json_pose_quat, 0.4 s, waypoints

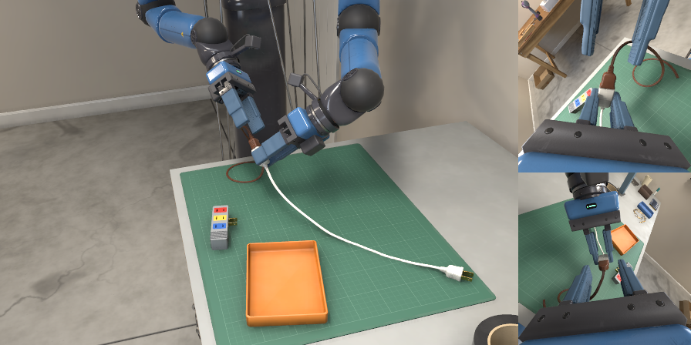R 392 -146 150, 81 15 -57, 52 -63 57, 48. L 452 -134 102, -26 -76 -60, -53 63 -57, 24. Base. Camera 1282 -339 589, -83 19 -52, 26 97 -5
{"right": {"position": [0.392, -0.146, 0.150], "rotation": [0.134, 0.786, 0.408, 0.444], "gripper": 0.048}, "left": {"position": [0.452, -0.134, 0.102], "rotation": [0.236, 0.199, -0.872, 0.380], "gripper": 0.024}, "base": [0.000, 0.000, 0.000]}

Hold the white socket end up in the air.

{"right": {"position": [0.414, -0.142, 0.127], "rotation": [0.134, 0.787, 0.408, 0.443]}, "left": {"position": [0.451, -0.134, 0.101], "rotation": [0.237, 0.199, -0.870, 0.383], "gripper": 0.000}}
